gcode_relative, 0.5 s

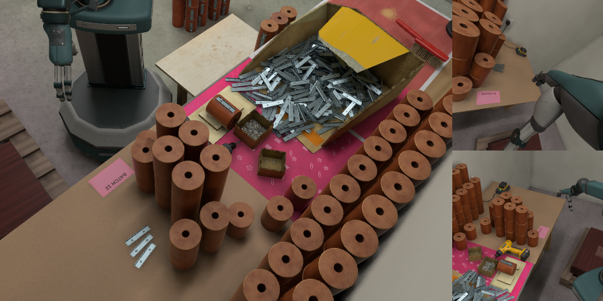R 564 31 1023, 1 1 -100, 100 2 1, 96, tips 15 -32 111, 21 123 113, 4 124 114. Camera 1257 301 1829, -51 13 -85, 5 99 13

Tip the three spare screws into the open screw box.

G91 G1 X6.1 Y69.1 Z8.0 A-3.3 B-9.8 C11.6 S96.0
M100 (thumb) 0.8 7.3 3.6
M100 (index) -0.1 -8.6 3.7
M100 (middle) 0.1 -4.9 1.1
